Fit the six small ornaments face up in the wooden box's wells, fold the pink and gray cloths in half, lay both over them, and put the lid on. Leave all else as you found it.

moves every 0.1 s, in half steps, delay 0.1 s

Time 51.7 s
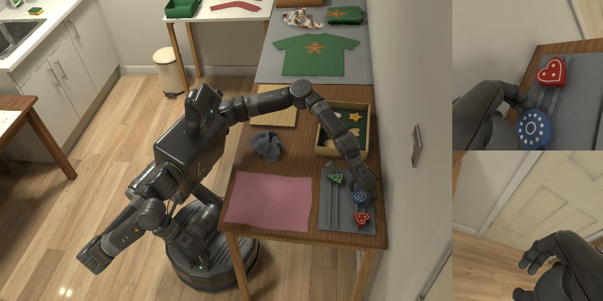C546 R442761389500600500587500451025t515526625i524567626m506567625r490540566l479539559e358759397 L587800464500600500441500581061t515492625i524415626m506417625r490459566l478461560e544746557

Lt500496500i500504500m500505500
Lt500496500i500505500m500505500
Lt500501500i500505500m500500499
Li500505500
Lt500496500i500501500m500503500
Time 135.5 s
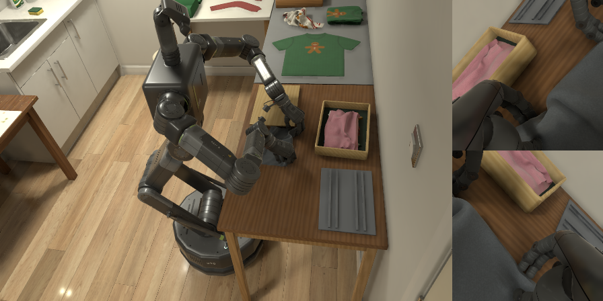C546 R521804520500600500600500495020t514526625i524563625m506560626r490540566l478539559e480736446 L537804564500600500420500560020t514474625i523437625m506440626r490460566l479461560e491741652

Rt501506500i500496500m500494500 Lt501494500i500504500m500506500
Rt501507499i500495500m500494499 Lt501494500i500504500m500506500
Rt500507499i500495500m500494499 Lt501493499i500505500m500506499
Rt500507500i500495500m500494500 Lt500493499i500505500m500506499
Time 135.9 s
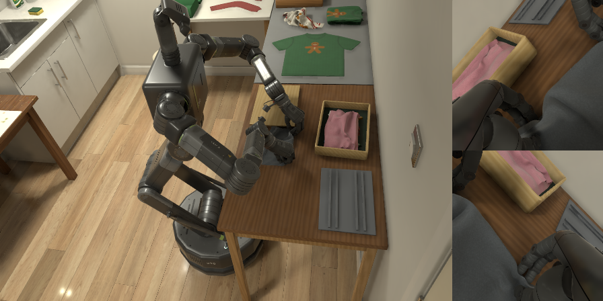C546 R521804520500600500600500495009t515531625i524557625m506553625r490540566l478539559e480736446 L537804564500600500420500560010t515469625i523442625m506447626r490460566l479461560e491741652

Ri500495500m500495500 Lt500494500i500505500m500505500
Rt500501500i500495500m500496500 Li500505500m500505500
Ri500494499 Lt501495500i500505500
Ri499494499m500497499 Lt501499499i500506499
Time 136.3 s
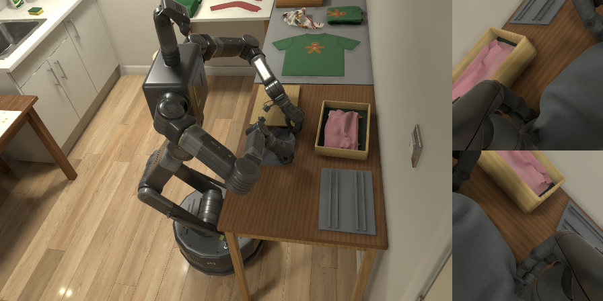C546 R521804520500600500600500495003t515532625i524552626m507549626r490540566l478539559e480736446 L537804564500600500420500560001t514465625i524448626m506451626r490460566l479461560e491741652

Rt501510498i499498499m499497498 Lt501493498i500503499m500504498
Rt502518495i498495498m499494496r500500497l500501498 Lt501484495i498506497m499507496r500500498l500500498
Rt503526491i497492496m499490494l501500497 Lt502477492i497508496m498511494r500500497l501500497
Rt503526490i498492496m499489494r500500497l501501497 Lt503474491i497510496m498512493r500500497
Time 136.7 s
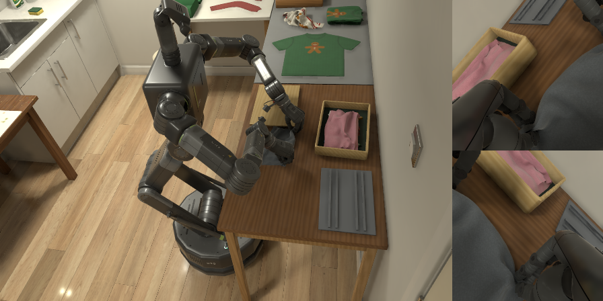C546 R521804520500600500600500495000t515535625i523547625m505547625r490540564l479539558e480736446 L537804564500600500420500560000t515464625i523451625m507452626r490460564l479461558e491741652

R498492499r500500497l501501498 L498494501r500500497l501499497
R498472499m502491495r500500497l501501498 L498474501r500500497
R499454498r500500497l500500498 L500456500r500500497l500500498
R499448498r500500497l500500498e508470493 L500446500t503476490r500500497l500500498
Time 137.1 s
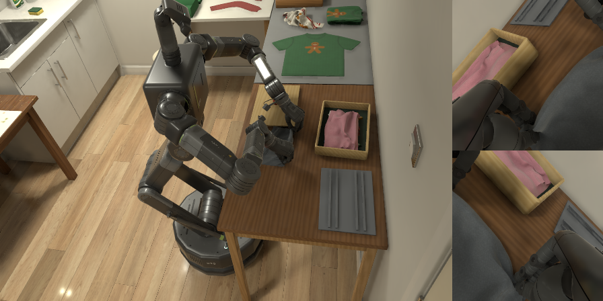C546 R521801520500600500600500495000t515537624i523545624m504546625r490540561l479540555e481735445 L537801564500600500420500560000t515463625i524451625m506451626r490460561l479460555e492740653

R498460501l500500498 L498458499l500500498
R498478501r500501497l500501498 Lr500499497l500499498
Rl500501498 L498494499l500499498
Ll500499498
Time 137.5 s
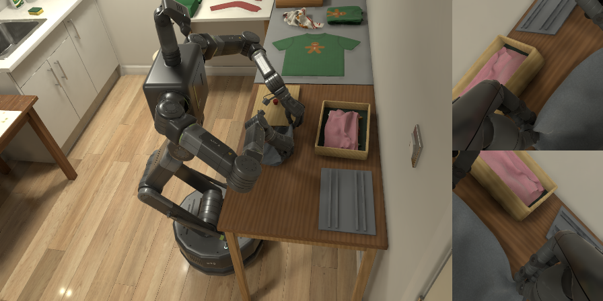C546 R521795520500600500600500495000t515537624i523545624m504546625r490541558l479541552e482731444 L537795564500600500420500559000t515463625i524451625m506451626r490459558l479459553e493737654

Rr500501499l500501499 Lr499499499
R498496499 L498494501l500499499
R500476500r499501499 L501474502500498500500r500499499
R504452501500502500500r499501499 L506450507500496500500r500498499
R511426507 L512426511500496500500e511460509
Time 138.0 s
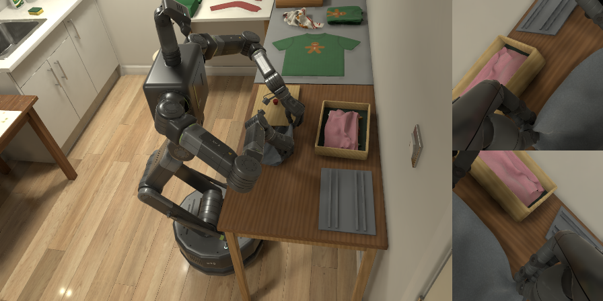C546 R521793520500600500600500495000t515537624i523545624m504546625r490542557l478542551e482730444 L537793564500600500419500559000t515463625i524451625m506451626r490458556l478458551e493737654

R516412512500502500500r500501499 L518410518500494500500
R526402517e526448517 L526400524500494500500
R534396523500502500500e530442522 L534396530500494500500
R544398529e533442532 L542400535502494499500
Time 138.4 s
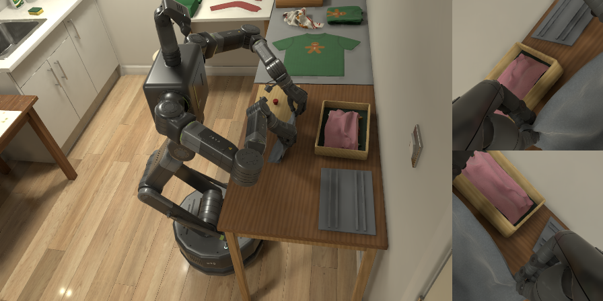C546 R525777522500600500600500494000t515537624i523545624m504546625r490543556l478542551e486722445 L541777568500600500417500556000t515463625i524451625m506451626r490457556l478458551e494728656

R552406535e533450540 L548406542500494500500
R563424544499498496500e534462550 L559424551499494498500
R574442553500498492500e535470561 L570442558496494493500
R580464559499498490500e535478567 L577464563495496491500
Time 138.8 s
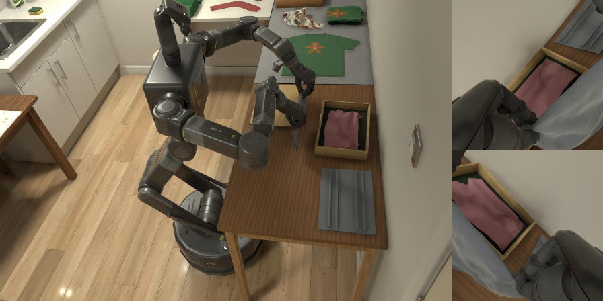C546 R536759529501600500600499494000t515537624i523545624m504546625r490543556l478542551e492712453 L551758576501600500415501553000t515463625i524451625m506451626r490457556l478458551e494719659

R580480558499498490500 L575480561495498491500
R566490547499498490500 L561490551496498493500
R545494532502498491500 L542492535498498494500
R521496515 L519494515499498496500
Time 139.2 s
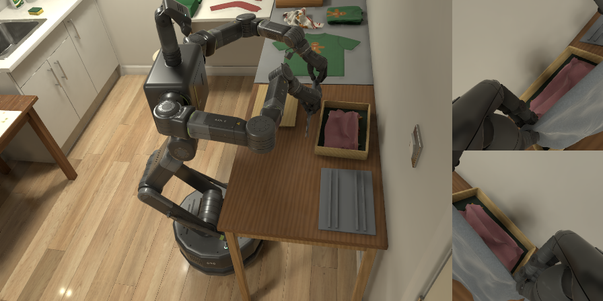C546 R552754541506600499600494495000t515537624i523545624m504546625r490543556l478542551e498709466 L566754588506600496414507551000t515463625i524451625m506451626r490457556l478458551e492717662

R507498502 L505496503
hold
hold
hold
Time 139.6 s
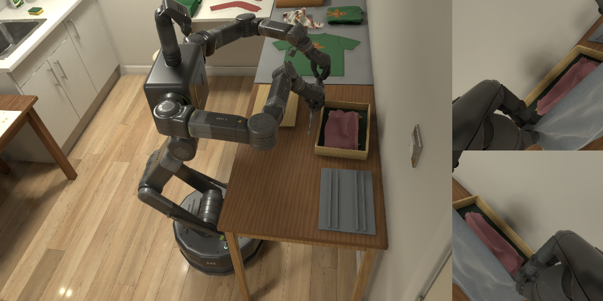C546 R555753543509600500600491496000t515537624i523545624m504546625r490543556l478542551e499709469 L569753590507600496414509550000t515463625i524451625m506451626r490457556l478458551e492718662

hold
hold
R497498497
hold
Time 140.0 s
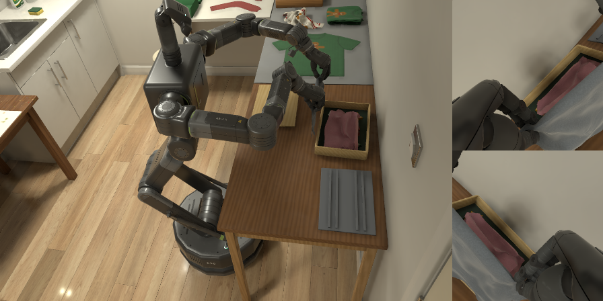C546 R556753543509600500600491496000t515537624i523545624m504546625r490543556l478542551e499709469 L569753590507600496414509550000t515463625i524451625m506451626r490457556l478458551e492718662

R497498497
hold
hold
hold
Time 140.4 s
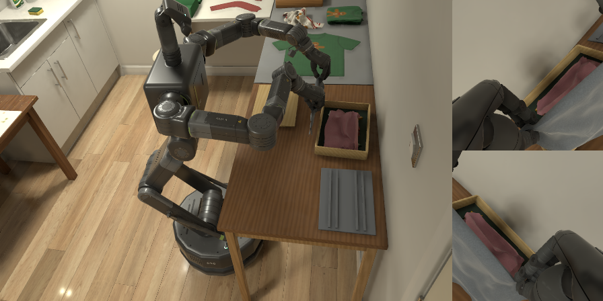C546 R555753543509600500600491496000t515537624i523545624m504546625r490543556l478542551e499710468 L569753590507600496414509550000t515463625i524451625m506451626r490457556l478458551e492718662

hold
hold
hold
hold
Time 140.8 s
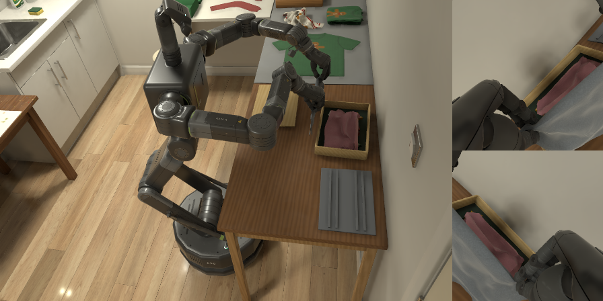C546 R555753543509600500600491496000t515537624i523545624m504546625r490543556l478542551e499710468 L569753590507600496414509550000t515463625i524451625m506451626r490457556l478458551e492718662

hold
hold
hold
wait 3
R519504492499500496500 L521504492499500496500
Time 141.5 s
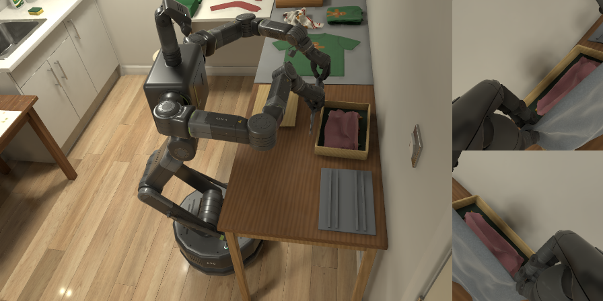C546 R555753543509600500600491496000t515537624i523545624m504546625r490543556l478542551e499710468 L569753590507600496414509550000t515463625i524451625m506451626r490457556l478458551e492718662

R542514485500500494500 L542512487498500494500
R555534481499500490500 L556532483495500491500
R557552481500500487500 L556550483495500489500
R547568484500500485500e497536505 L548568486494500487500
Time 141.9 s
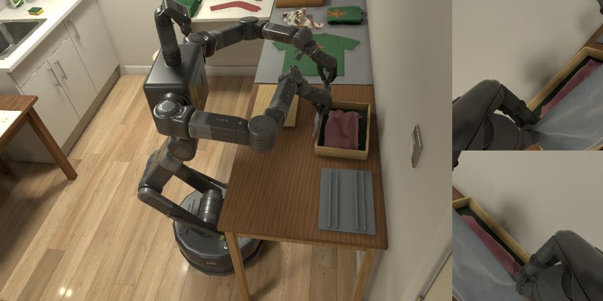C546 R564758540513599499599487496000t515537624i523545624m504546625r490543556l478542551e499712469 L578758588512599493414514550000t515463625i524451625m506451626r490457556l478458551e495720658

R540574486500500485500e496538507 L540574488494500487500
R543574485500500485500e498540513 L542574487492500488500
R553572482500500485500 L552570485492500488500
R561568480500500485500 L559568482494500487500
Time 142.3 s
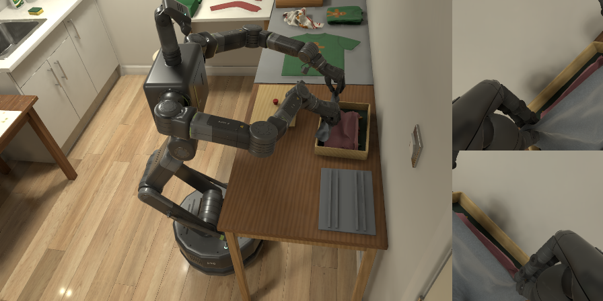C546 R574773537522597499597478496000t515537624i523545624m504546625r490543556l478542551e499719470 L588773585519597488416522549000t515463625i524451625m506451626r490457556l478458551e497727653

R561562480500500487500 L561562480494500487500
R555554481500500487500 L555552481495500489500
R545548484500500487500 L546544486495500491500
R540542486501500489500 L542540487495498491500
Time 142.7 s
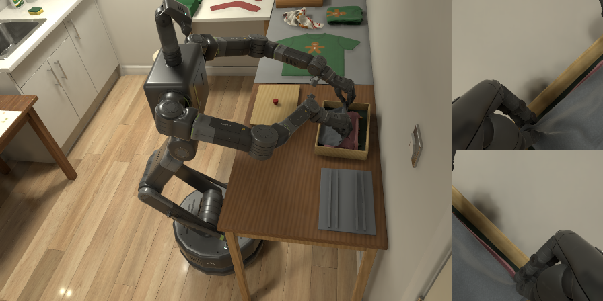C546 R587785534530595499595470496000t515537624i523545624m504546625r490543556l478542551e498728475 L600785581526595485418530548000t515463625i524451625m506451626r490457556l478458551e502735643

R538540487499500490500 L538540489497498490500
R536538487499500490500 L536536489497500490500
R530532489500500492500 L531530491498500492500
R517520493 L519518492
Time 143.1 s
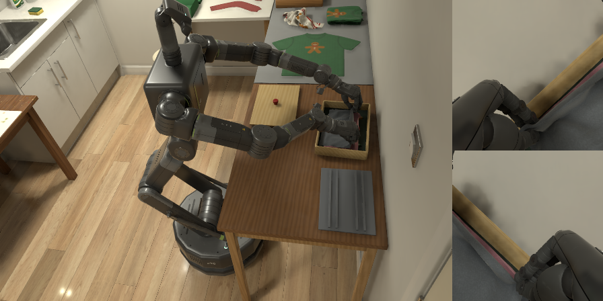C546 R595794531536593498593464496000t515537624i523545624m504546625r490543556l478542551e497734482 L609794579531593482419536547000t515463625i524451625m506451626r490457556l478458551e505739632

hold
hold
hold
hold
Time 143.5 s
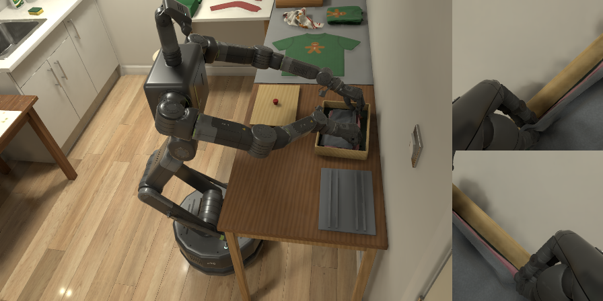C546 R596796531537593498593463496000t515537624i523545624m504546625r490543556l478542551e497735484 L611795579532593482420537547000t515463625i524451625m506451626r490457556l478458551e506741627

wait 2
L495496497
hold
L496496499
hold
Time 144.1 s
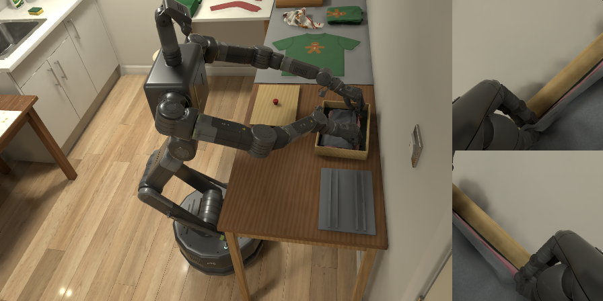C546 R596796531537593498593463496000t515537624i523545624m504546625r490543556l478542551e497735484 L610795579532593482420537547000t515463625i524451625m506451626r490457556l478458551e506741628

hold
Rt502521492i498499499m501493495r500500501 Lt502479492i497507497m499510494r500500501
Rt501508497i501509502m502504499r500499504l500500502 Lt501491496i499497499m500499497r500501502l500500502
Rt500494500i502519503m502517501r500498508l501497505 Lt500506499i501486501m500486499r500501505l501503505
Rt500488500i502519502m501520501r500499505l501497507 Lt499512500i501484501m500483499r500502505l501503507
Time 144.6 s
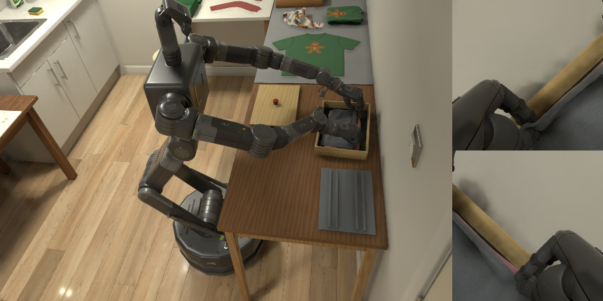C546 R596796531537593498593463496000t516539624i523550626m506549625r490542558l478542552e497735484 L610795579532593482420537547000t516461624i524448625m507448626r490458557l478458552e506741628

Rt499485501i500516500m500517501 Lt499515501i500485500m499483500r500501504
Rt500492500i499508498m500508500r500500502l500500504 Lt500508500i499493499m499492500l500500504
Rm500502500l500500502 Lt500504500m499498500r500500502l500500502
Ri500500499r500500502 Lm500501500r500500502
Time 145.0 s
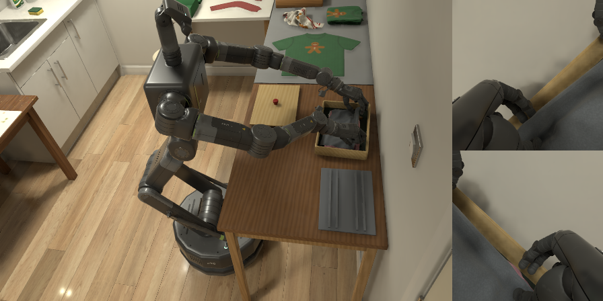C546 R596796531537593498593463496027t515526624i524567625m506568625r490541563l479539559e497735484 L610795579532593482420537547027t515474624i524432625m506431625r490459562l478461559e506741628

Rr500500502 Lr500500502
Lr500500502
R498484499r500499501e504488499 L496484499e504488505
R499464498e507476489 L496464499t501500500r500501501e505476517
R493442498e508466477 L492442500r500501501
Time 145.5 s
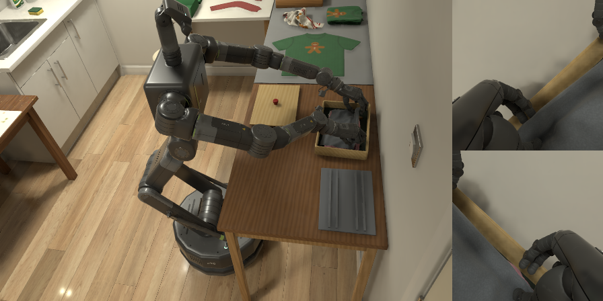C546 R596795531537593498593463496027t515526624i524567625m506568625r490541566l479539560e497735484 L610795579532593482420537547028t515475624i524432625m506432625r490459565l478461559e506740628

R480432497 L478434504501500502500t500499500
R457436494500498506500 L454442514501498504500
R426452489502498512500 L423468527502496508500
R424470489502498512500e490478440 L423488527503496510500
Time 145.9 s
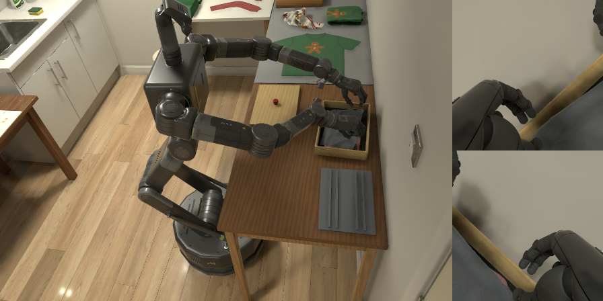C546 R593784530536593498593464496027t515526624i524567625m506568625r490540566l479539560e498728476 L607784580531593482419536546027t515474624i524432625m506432625r490460566l478461559e505734638

R454488493 L455494516502498506500
L486498502
R499502496
hold
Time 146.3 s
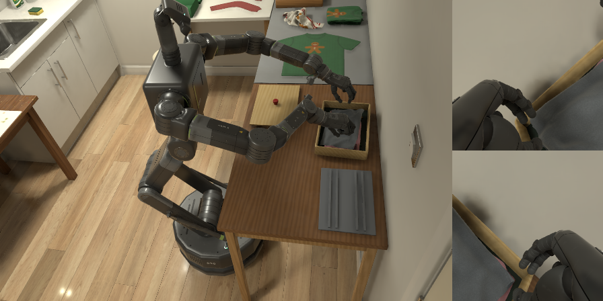C546 R583780529531595499595469497027t515526624i524567625m506568625r490540566l479539560e497725468 L597782585528595484417532545027t515474624i524432625m506432625r490460566l478461559e499733647

hold
hold
hold
R498496499
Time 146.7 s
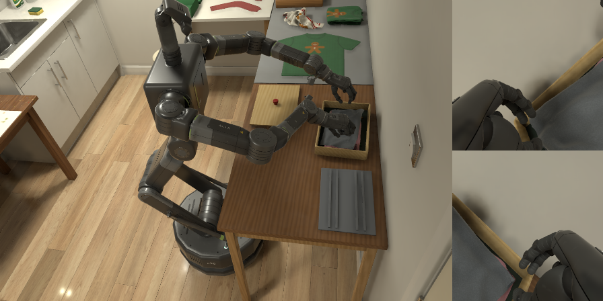C546 R583780529531595499595469497027t515526624i524567625m506568625r490540566l479539560e497725468 L597783584528595484417532545027t515474624i524432625m506432625r490460566l478461559e500733647

hold
R498496501
hold
hold
hold
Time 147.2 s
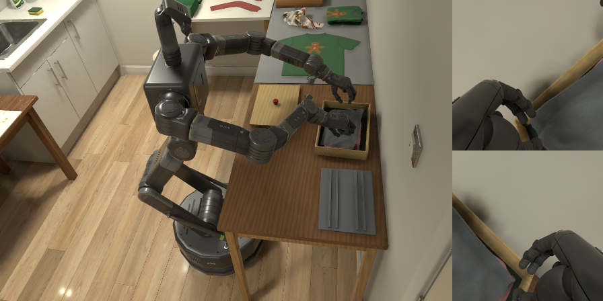C546 R583780529531595499595469497027t515526624i524567625m506568625r490540566l479539560e497725468 L597783584528595484417532545027t515474624i524432625m506432625r490460566l478461559e500733647

R456490492500500506500 L457498515503498503500t500507500i500494500m500494500
R412482487500498513500 L415500532505496509500t500508500i500493500m500492500
R389476483501498516500e482478439 L392500543505494511500i500494500
R387476484501498516500e481476445 L391498541505494511500
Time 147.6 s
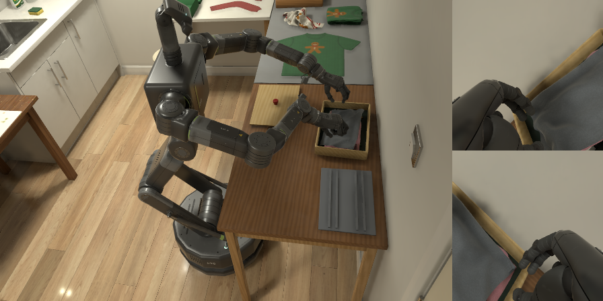C546 R572778528526597499597474498027t515526624i524567625m506568625r490540566l479539560e495724463 L587783589525596487415528545039t515480624i524426625m506426625r490460566l478461559e495733653

R389478483499498519500e481478451 L391500541506496513500
R389480485499498519500e478486454 L395500540506496513500
R389478485499498519500e479484458 L393504540506496513500
R391478485499498517500e480482462 L394502542504494513500
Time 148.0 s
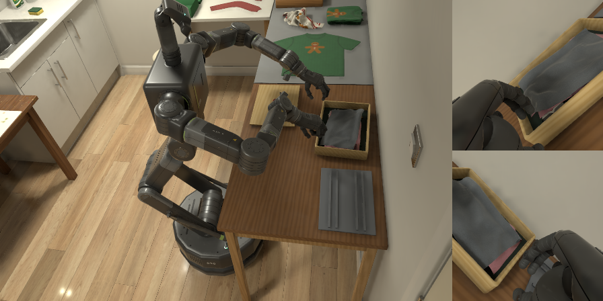C546 R550774526515599500599485499027t515526624i524567625m506568625r490540566l479539560e491720453 L565783597518598491412520542042t515482624i524425625m506424625r490460566l479461559e482730667

R393478484499498517500e481484466 L392502543505494515500
R400480486501498516500e481490472 L393500540506496513500
R417484489500498515500e487488479 L393502540506496513500
R441488491501500510500 L395502540506496513500
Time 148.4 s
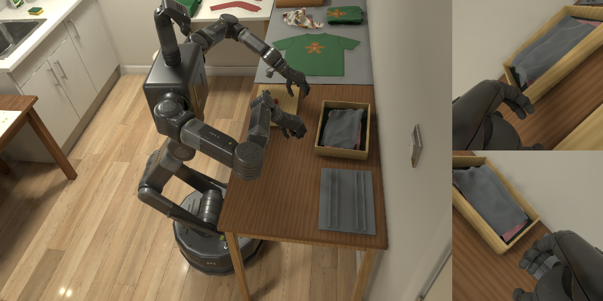C546 R529770523504600500600496500027t515526624i524567625m506568625r490540566l479539560e487718445 L544784606510599495409511540042t515482624i524425625m506424625r490460566l479461559e469723677

R467494493500500506500 L397504539506496513500
L406500536505496511500
L423500529505496509500
L446500520502498508500
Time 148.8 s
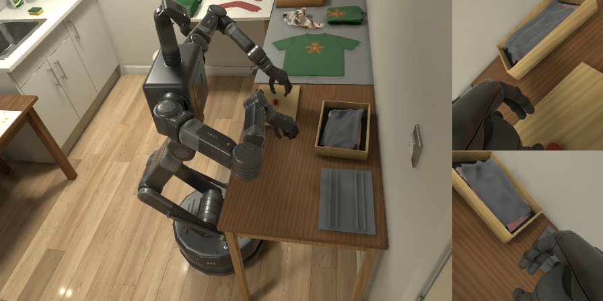C546 R523769522500600500600500500027t515526624i524567625m506568625r490540566l479539560e485717444 L524785615503600499407503537042t515482624i524425625m506424625r490460566l478461559e456713683

L471500509502498506500
hold
L499498498
hold
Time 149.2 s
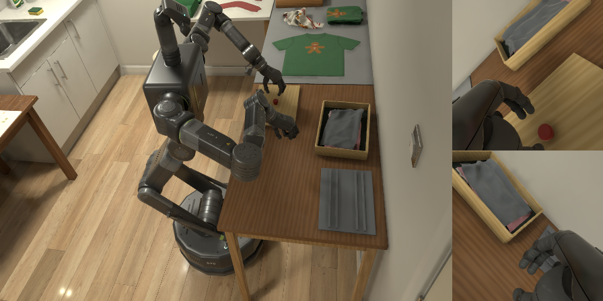C546 R523769522500600500600500500027t515526624i524567625m506568625r490540566l479539560e485716444 L518785617500600500407500536042t515482624i524425625m506424625r490460566l478461559e451709684

hold
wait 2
R502500499 L502500499
hold
hold
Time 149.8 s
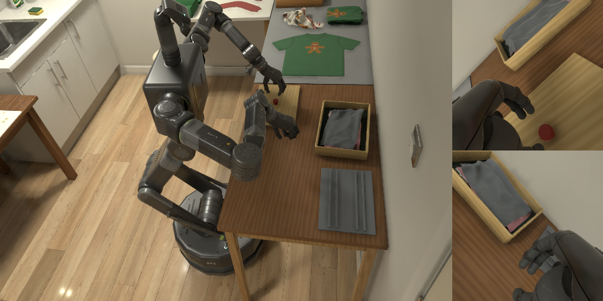C546 R523769523500600500600500500027t515526624i524567625m506568625r490540566l479539560e485717444 L519785617500600500407500536042t515482624i524425625m506424625r490460566l478461559e451709684

R499500498
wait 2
L501518498
L503538497
L503550497
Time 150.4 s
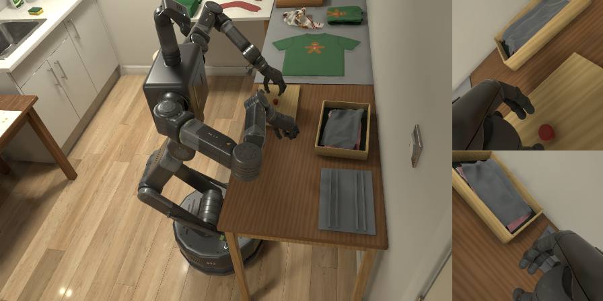C546 R523770523500600500600500500027t515526624i524567625m506568625r490540566l479539560e486717444 L519786617500600500407500536042t515482624i524425625m506424625r490460566l478461559e452710684

L501544498
L501540498
L499534498
L499520498
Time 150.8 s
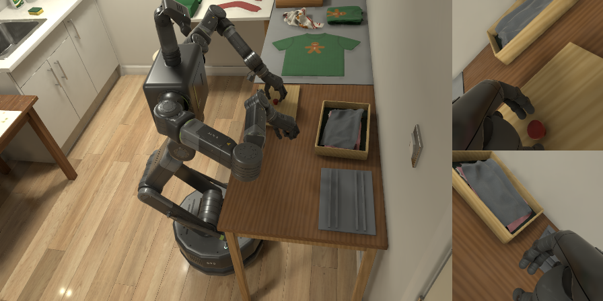C546 R523770523500600500600500500027t515526624i524567625m506568625r490540566l479539560e486717444 L520797617500600500407500536042t515482624i524425625m506424625r490460566l478461559e455715683

hold
hold
hold
Lt500494500i500504500m500504500
hold
